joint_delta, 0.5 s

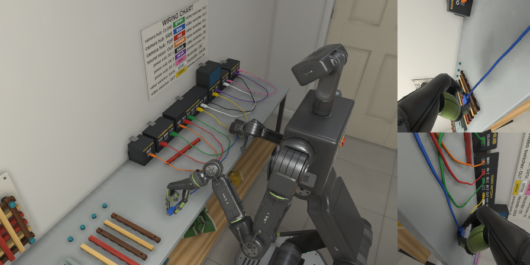R joints 4 12 -30 122 -39 -97 1, 405 -238 852, 3 -69 -73, 100 5 0, 5, tips 15 33 123, 15 63 124, 7 43 65, -10 40 58, -22 40 53. L joints 3 22 -3 134 -18 -98 -14, 395 377 923, -1 67 -74, -100 -1 1, 7, tips 14 -33 124, 15 -64 125, 7 -45 62, -10 -43 56, -22 -42 51. Torso joints 431. Base. Camera -106 1000 1911, 41 -67 -62, -86 -51 -1

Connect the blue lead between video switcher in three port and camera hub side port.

R518492503521502468471495t503520493i504480493m500501497r500502498l500501498 L526503502514512467481493t501490497i501511496m500500500r500500500l501500501 B500500500
